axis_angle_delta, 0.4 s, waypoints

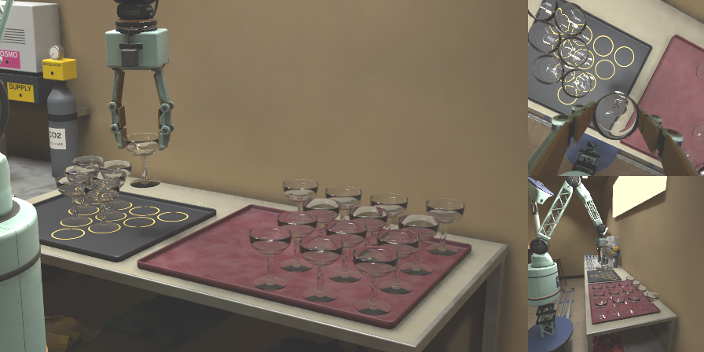R 595 -2 1019, 1 -2 -100, 22 -98 2, 83. Base. Camera -1003 -1030 1459, 88 40 -27, 42 -91 1

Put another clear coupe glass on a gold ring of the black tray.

position: -5.1 14.5 0.8; rotation: 0.13 0.09 -0.99 8.0; gripper: 7.4
base: 0.0 0.0 0.0
